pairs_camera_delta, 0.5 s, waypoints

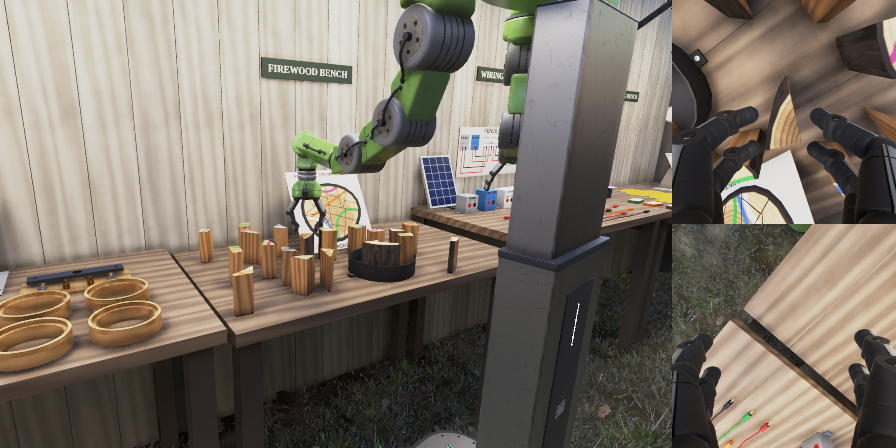R 618 -129 1510, -2 97 24, -97 -7 21, 126, tips 18 -74 147, 18 74 147, -18 74 147, -18 -74 147. L -94 6 1350, -2 97 25, -100 -3 1, 47, tips 19 31 146, 18 -32 146, -18 -31 146, -18 32 147. Base. Camera 484, 2 -97 -25

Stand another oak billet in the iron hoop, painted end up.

R: position x=+0 y=+0 z=+0 index index_x=+0 index_y=+0 index_z=+0 middle middle_x=+0 middle_y=+0 middle_z=+0 ring ring_x=+0 ring_y=+0 ring_z=+0 | L: position x=-1 y=+34 z=+9 rotation rx=-0.1 ry=+0.1 rz=+0.0 grip=-1 thumb thumb_x=+0 thumb_y=+0 thumb_z=+0 index index_x=+0 index_y=+1 index_z=+0 middle middle_x=+0 middle_y=+1 middle_z=+0 ring ring_x=+0 ring_y=-1 ring_z=+0 | base forward=+0 left=+0 turn_left=+0.0
